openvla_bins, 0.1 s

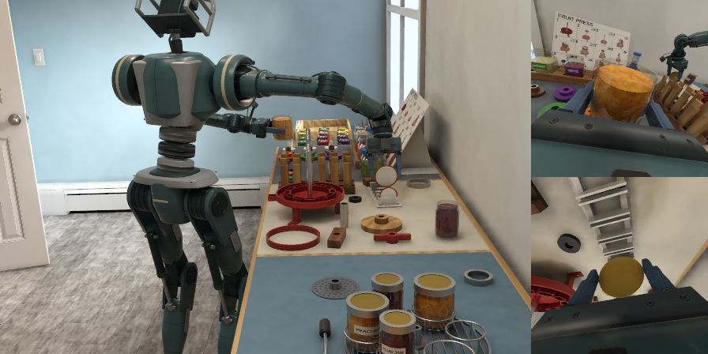R 398 -8 2110, 5 99 -13, 100 -5 -1, 77. L 76 -192 2536, 97 11 -22, -25 28 -93, 81. Base. Camera 699, -5 -96 -28

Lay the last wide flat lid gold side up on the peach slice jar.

123 113 139 139 121 127 167 128 128 128 128 128 128 165 128 128 128
